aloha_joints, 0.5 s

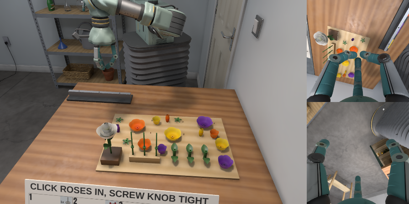R joints -1 136 8 108 -74 97 79, 348 -399 343, 0 0 -100, 0 100 0, 142, tips 0 -82 147, 71 41 147, -71 41 147. L joints 146 69 -127 84 -127 133 -108, 421 542 312, 7 6 -100, 36 -93 -3, 8, tips 0 14 145, 9 -5 144, -10 -5 144. Torso joints 313. Base. Camera 492 1307 672, -28 -76 -58, -94 34 0
[2.549, 1.213, -2.208, 1.468, -2.221, 2.320, -1.883, 0.06, 0.000, 0.014, 0.145, 0.009, -0.005, 0.144, -0.010, -0.005, 0.144, -0.016, 2.374, 0.133, 1.890, -1.288, 1.697, 1.372, 1.00, 0.000, -0.082, 0.147, 0.071, 0.041, 0.147, -0.071, 0.041, 0.147, 0.313, 0.000, 0.000, 0.000]

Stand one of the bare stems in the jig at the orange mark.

[2.465, 1.304, -2.209, 1.110, -2.324, 2.214, -2.160, 0.14, 0.000, 0.018, 0.146, 0.016, -0.009, 0.146, -0.015, -0.009, 0.146, -0.017, 2.374, 0.134, 1.889, -1.288, 1.698, 1.372, 1.00, 0.000, -0.082, 0.147, 0.071, 0.041, 0.147, -0.071, 0.041, 0.147, 0.313, 0.000, 0.000, 0.000]
